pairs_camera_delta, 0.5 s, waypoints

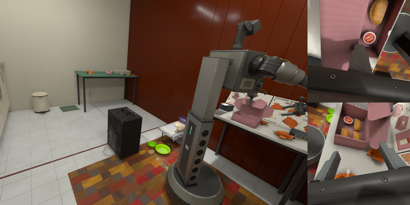R 1088 72 1140, -50 24 83, 58 -62 53, 80. L 946 13 1345, -12 94 32, -75 12 -64, 0. Base. Camera 514, 12 -94 -31

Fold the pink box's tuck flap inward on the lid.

R: position x=+40 y=+1 z=+79 rotation rx=-3.2 ry=+0.8 rz=-4.0 | L: position x=-5 y=-63 z=-28 grip=+1 | base forward=+0 left=+0 turn_left=+0.0
